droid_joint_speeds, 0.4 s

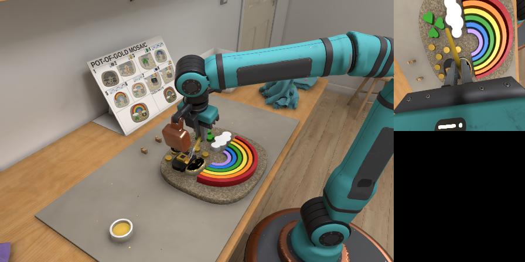R joints -47 -11 112 -13 88 -57, 401 294 137, 7 -25 -96, -96 -26 0, 10. Camera -124 783 645, 61 -55 -57, -65 -76 2

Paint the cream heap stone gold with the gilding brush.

[0.30, -0.12, 0.16, 0.04, -0.13, -0.29, 0.94]
